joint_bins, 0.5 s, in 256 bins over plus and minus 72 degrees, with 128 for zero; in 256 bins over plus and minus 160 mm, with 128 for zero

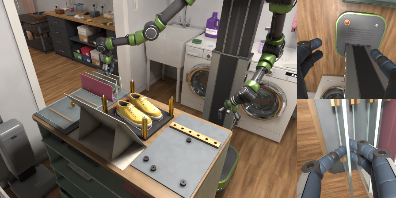R joints 56 38 42 -25 -98 -56, 383 -711 983, 16 1 -99, 99 0 16, 0, tips 0 -8 145, 12 8 147, -12 8 146. L joints -5 -34 95 45 -65 74, 186 140 827, 0 0 -100, 0 -100 0, 83, tips 0 51 145, 12 -49 147, -12 -50 146. Torso joints 838. Base. Camera 1411 401 1748, -67 -49 -55, -59 81 0

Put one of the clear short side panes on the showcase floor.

130 124 160 119 113 100 0 128 137 121 128 120 123 128 120 123 128 128 128 128 128 128 169 128 128 128 128 128 128 128 128 128 128 128 128 128
